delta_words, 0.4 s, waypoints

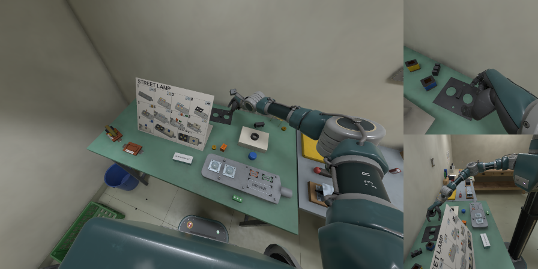R 157 568 573, -43 90 10, 22 0 97, 33, tips 15 14 124, 15 80 125, 7 43 74, -10 40 66, -22 39 59. Base. Camera 1511, 0 82 57, 100 0 0

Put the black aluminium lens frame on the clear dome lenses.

R left 7 down 31 away 27 cw 2 tipright 1 open 1t500500500i500500500m500500500r500500500l500500500 B500500500
